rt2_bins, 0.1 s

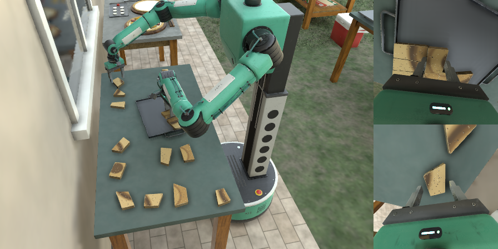R 724 -372 39, 0 0 -100, 86 51 1, 71. L 452 22 47, 0 0 -100, 33 -94 0, 47. Base. Camera 577 1217 1039, -13 -73 -67, -98 19 -1

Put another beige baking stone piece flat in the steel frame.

0 128 128 126 128 128 128 90 127 128 127 128 128 128 167 128 128 128
